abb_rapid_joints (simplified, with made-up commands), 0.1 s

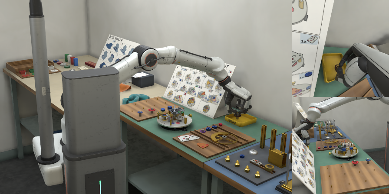R joints 81 59 50 -45 51 41, 125 -846 43, 0 0 -100, -46 -89 0, 0, tips 24 52 155, 26 77 157, 10 64 89, -14 61 79, -32 60 72. Torso joints 519. Base. Camera -1591 372 872, 87 -36 -34, -38 -92 0
MoveAbsJ [81.4,59.4,50.2,-44.8,50.7,40.8], v10, fine, tool0;
g_MoveTo 0.0;
Set_thumb [24.2,51.9,155.1];
Set_index [26.0,77.2,157.5];
Set_middle [9.6,64.2,89.1];
Set_ring [-14.2,61.0,79.1];
Set_little [-31.6,59.5,71.9];
Set_torso [519.2];
Set_base [0.0,0.0,0.0];

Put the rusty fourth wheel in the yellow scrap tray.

MoveAbsJ [81.3,60.3,50.7,-45.3,49.2,42.5], v100, fine, tool0;
g_MoveTo 0.5;
Set_thumb [25.1,57.0,152.8];
Set_index [27.0,71.7,154.1];
Set_middle [9.6,64.4,88.7];
Set_ring [-14.3,61.2,78.7];
Set_little [-31.1,59.5,72.0];
Set_base [0.1,0.0,0.0];
